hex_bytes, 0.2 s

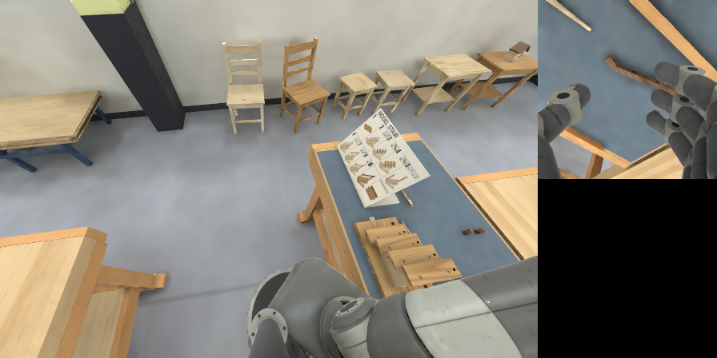R 768 636 -29, 2 99 -14, 71 8 70, 64, tips 0 -52 176, 30 36 178, 0 36 178, -30 34 178. Base. Camera 868, 0 84 54, 100 0 0

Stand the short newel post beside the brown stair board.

62A8178A18238046BEAB58008598018008028018008028018007D2800800800800
